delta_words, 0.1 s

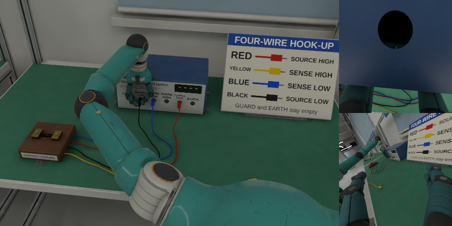R 532 589 694, -79 9 61, 60 37 71, 126, tips 0 -75 146, 12 74 147, -12 74 147. L -97 703 996, 0 100 3, 100 0 -2, 6, tips 0 11 145, 12 -12 146, -12 -12 146. Base. Camera 768, 1 60 80, 100 -2 0

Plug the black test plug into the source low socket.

R away 1 L right 2 away 9 tipaway 0 close 6t500471482i500524487m500526486 B500500500
